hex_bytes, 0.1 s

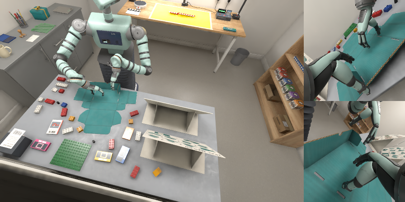R -371 898 674, 2 100 -1, 100 -2 -4, 62, tips 12 3 104, 18 78 105, 3 78 105. L -241 855 742, 0 100 0, 16 0 99, 81, tips 13 9 103, 18 -88 104, 4 -89 105. Base. Camera 1741, 6 82 57, 100 -7 0

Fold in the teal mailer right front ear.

84D7B874C7FC8038126448008008008008008008008008007FC7C07DA7FB801956000800800800800800800800800800800800800
